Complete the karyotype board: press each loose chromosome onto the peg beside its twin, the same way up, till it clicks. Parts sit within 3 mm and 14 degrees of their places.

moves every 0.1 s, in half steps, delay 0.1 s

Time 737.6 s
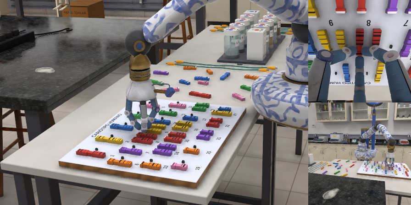C520 R487639598500600500419500441027t500477646i518510646m482510646e557538610

hold
hold
R509498518500514500500
R517498541500530500500
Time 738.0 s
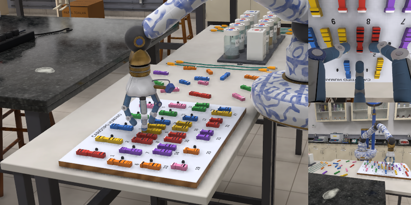C520 R487639598500600500419500442041t500471646i524514647m475514647e558538610

R529498568500550500500
R537500593500568500500
R543500610500580500500e522464520
R546498617500586500500e520468520
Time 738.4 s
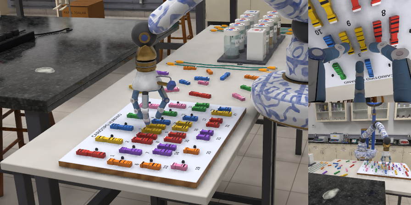C520 R492639611500600500404500471041t500471646i524514647m475514647e560532613

R549498619500588500500e517472524
R549498620500588500500e511478526
R549500620502588499500
R549500619502588499500
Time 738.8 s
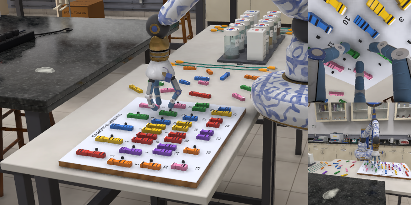C520 R503639639499600499409500541041t500471646i524514647m475515647e564525620

R549500619502588499500
R549498619500586500500
R549498619500586500500
R549500620502586499500e483508529
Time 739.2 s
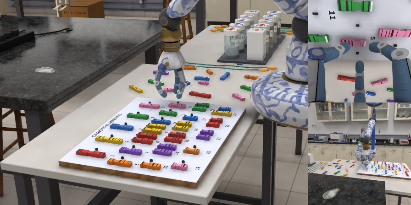C520 R512639660500600499445500584041t500471646i524514647m475515647e563524625

R551500618502586499500e477514530
R550500616502588499500
R549500619502588499500
R549500619502586499500
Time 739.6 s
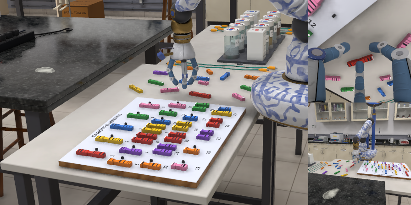C520 R523639685500600500506501600041t500471646i524514647m475515647e559526633

R549500619503586501500
R551500618503588501500e468536560
R551500618500588500500e468544565
R547502615500584500500
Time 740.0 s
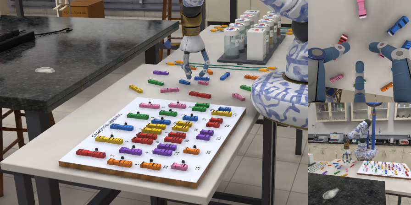C520 R533639710500600500565500576041t500471646i524514647m475515647e553532645

R543510602503574501500
R536516583503562501500
R525524559502544499500
R516526539502528499500
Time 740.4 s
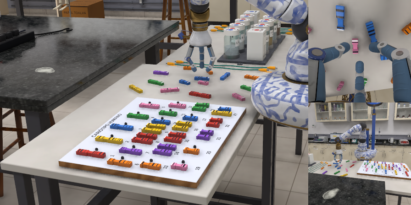C520 R543641733500600499596500527041t500471646i524514647m475515647e548543662

R508518516502514499500
hold
R500500500
hold
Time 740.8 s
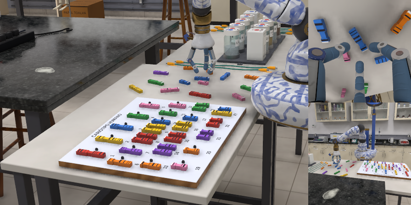C520 R544644736500600500598500518041t500471646i524514647m475515647e547545664

R500502500
R499514498
R501528497501498502500
R502536499
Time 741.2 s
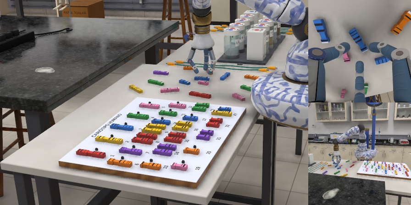C520 R544646736500600500598500518041t500471646i524514647m475515647e547546665

R502534499t500502500i497498500m503498500e490522508
R500526500t500508500i493496500m508495500
R500516500t500512500i490494500m510494500
R500506500500500500500t500503499i496497498m504497498
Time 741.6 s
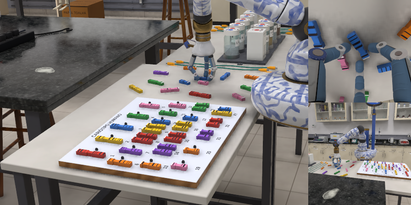C520 R544653736500600500598500519031t500476647i520512647m480512647e545549666

Rt500504498i494496497m506497497
Rt500504499i494497498m506497498
R500500500
Rt500502500
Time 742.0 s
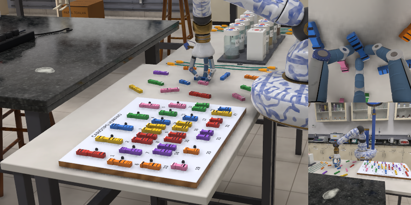C520 R544653736500600500598500519020t500481645i516509645m484508645e545550666

hold
R500498500
R500482500
R499462498500498500500m504500498
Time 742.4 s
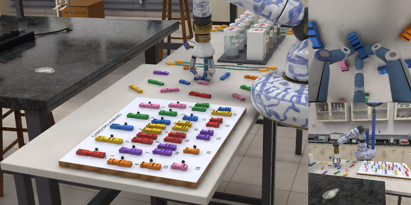C520 R544653736500600500598500519019t500482646i516508646m485508646e545549666

R494446483500486500500
R485442465500470500500
R474450439499448498500m504500499
R466466417499430498500
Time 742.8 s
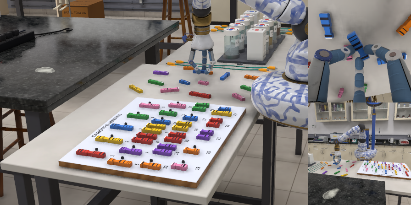C520 R542642731499600501594500533019t500482646i516509646m485508645e549540658

R458484400499416498500i494497497e522456431
R456494395499410498500e523462432
R455498393497408499500e527466439
R455500393497408499500i495498498
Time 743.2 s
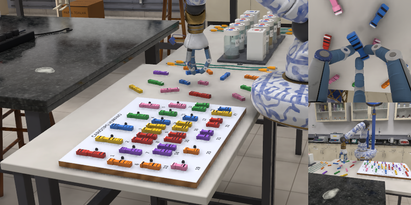C520 R535639713500600501564499577019t500482646i515508646m485508646e552533647

R455500393497408499500
R455500391499408498500
R455500391499408498500
R455500391497408499500
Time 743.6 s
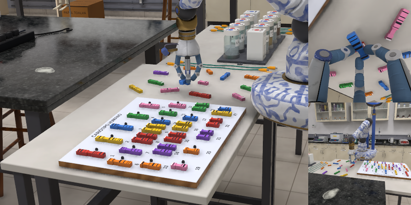C520 R525639691500600501502499600019t500482646i516508646m485508646e559526636

R455500393497410499500e518486466
R455500393498410501500e516492467
R457500390500408500500
R457500390499408498500
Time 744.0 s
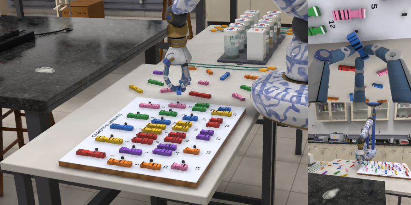C520 R515639665500600501433500574019t500482646i516508646m485508646e564523627

R455500393497408499500
R456502395497412499500m505500499
R463506407498422501500
R470512422498434501500
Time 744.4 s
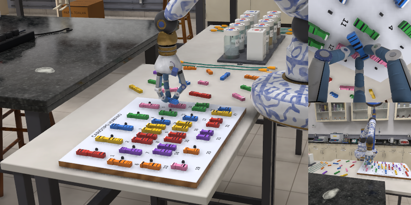C520 R507639645501600500403500525019t500482646i516508646m485508646e564524624

R479518446498454501500
R486518467500472500500e488516485
R492512484500486500500
hold
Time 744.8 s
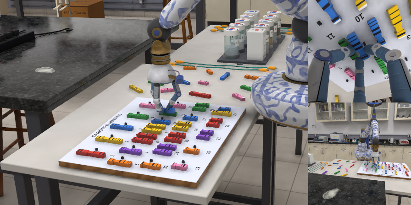C520 R502642633500600500401500489019t500482646i516508646m485508646e562527621

hold
hold
R500506500498504501500
R498512501
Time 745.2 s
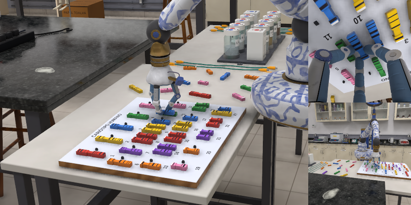C520 R501643632500600500401500486019t500482646i516508646m485508646e561528620

R499514503500504500500
R500510500
R500508500
R500508500
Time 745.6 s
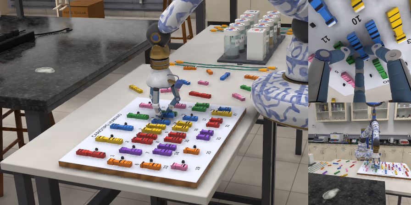C520 R501645632500600500401500489019t500482646i516508646m485508646e560529620

R500508500
R500506500
R500504500t501500500
hold
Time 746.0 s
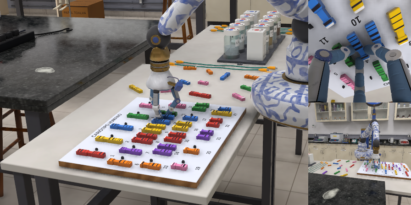C520 R501647632500600500401500489019t500482646i516508646m485508646e559530620

hold
Rt500502499i495498498m503498498
hold
R501500502t500500499i498500499m501500499
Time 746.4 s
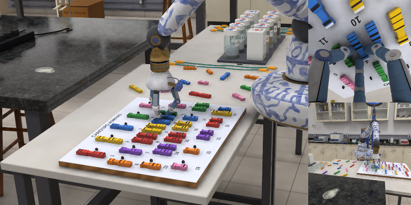C520 R501647632500600500401500489019t500482646i516508646m485507646e559530620

R503498503t500496500i502502500m497503500
R503496503t500494501i505503500m494505501
R501492502i504503500
R500486500
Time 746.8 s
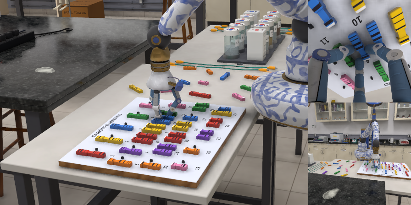C520 R501647632500600500401500489025t500479646i518510646m483510646e559529620

R499478498500498500500
R500478500500486500500
R498484501500472500500t500502500i498499500m503499500
R499492496500466500500t500508500i493496500m507496500
